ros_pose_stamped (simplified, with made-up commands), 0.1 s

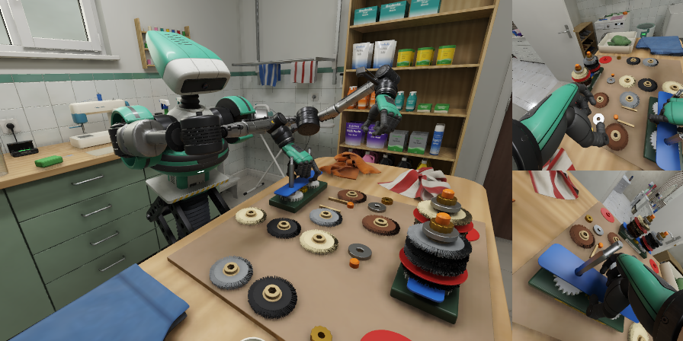R 399 200 67, 1 -4 -100, 99 11 1, 30, tips 17 17 108, 16 79 108, 6 45 62, -10 43 56, -22 42 51. L 566 311 231, -27 -32 -91, -74 67 -1, 24, tips 17 -20 106, 17 -74 108, 6 -44 74, -10 -40 66, -21 -39 60. Base. Camera 859 -482 413, -66 66 -35, 71 70 -3
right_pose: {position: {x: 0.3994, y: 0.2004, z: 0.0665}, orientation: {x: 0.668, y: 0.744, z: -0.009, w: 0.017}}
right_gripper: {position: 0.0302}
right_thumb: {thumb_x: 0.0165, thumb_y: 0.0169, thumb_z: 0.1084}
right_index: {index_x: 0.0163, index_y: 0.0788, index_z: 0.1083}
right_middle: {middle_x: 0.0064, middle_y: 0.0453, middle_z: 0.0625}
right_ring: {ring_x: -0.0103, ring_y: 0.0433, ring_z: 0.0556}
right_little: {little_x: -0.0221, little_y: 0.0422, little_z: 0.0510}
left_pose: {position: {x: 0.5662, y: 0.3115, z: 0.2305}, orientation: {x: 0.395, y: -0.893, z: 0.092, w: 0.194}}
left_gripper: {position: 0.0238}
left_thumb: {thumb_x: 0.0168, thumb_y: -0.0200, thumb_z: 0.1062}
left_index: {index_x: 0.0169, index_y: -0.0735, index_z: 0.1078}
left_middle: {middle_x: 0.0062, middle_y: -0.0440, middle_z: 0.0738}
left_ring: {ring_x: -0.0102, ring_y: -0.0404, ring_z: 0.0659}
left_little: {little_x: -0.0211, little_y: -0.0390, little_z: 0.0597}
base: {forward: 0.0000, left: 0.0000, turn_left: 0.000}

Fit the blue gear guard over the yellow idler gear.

right_pose: {position: {x: 0.3997, y: 0.2005, z: 0.0567}, orientation: {x: 0.668, y: 0.744, z: -0.009, w: 0.018}}
right_gripper: {position: 0.0148}
right_thumb: {thumb_x: 0.0159, thumb_y: 0.0318, thumb_z: 0.1034}
right_index: {index_x: 0.0186, index_y: 0.0628, index_z: 0.1028}
right_middle: {middle_x: 0.0064, middle_y: 0.0446, middle_z: 0.0633}
right_ring: {ring_x: -0.0105, ring_y: 0.0427, ring_z: 0.0558}
right_little: {little_x: -0.0215, little_y: 0.0418, little_z: 0.0510}
left_pose: {position: {x: 0.5659, y: 0.3113, z: 0.2312}, orientation: {x: 0.395, y: -0.893, z: 0.092, w: 0.194}}
left_gripper: {position: 0.0243}
left_index: {index_x: 0.0168, index_y: -0.0736, index_z: 0.1077}
left_middle: {middle_x: 0.0062, middle_y: -0.0440, middle_z: 0.0736}
left_ring: {ring_x: -0.0103, ring_y: -0.0406, ring_z: 0.0654}
left_little: {little_x: -0.0207, little_y: -0.0390, little_z: 0.0597}
